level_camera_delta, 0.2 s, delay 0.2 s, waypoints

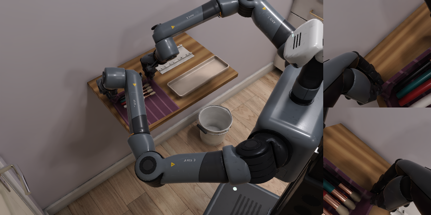R -64 999 985, 2 100 -3, -63 4 77, 0, tips 16 38 124, 24 50 125, 6 47 124, -14 43 56. L -215 1001 872, 2 100 -3, 54 -4 -84, 0, tips 17 -45 121, 24 -56 125, 6 -52 123, -14 -42 57. Base. Camera 1887, -1 78 63, 100 1 0

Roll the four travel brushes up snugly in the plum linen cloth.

R500499500500500500501t504529488i499484493m500489494r500500500 L499502499500501500500t503481491i499512495m500508496r500500500 B500500500
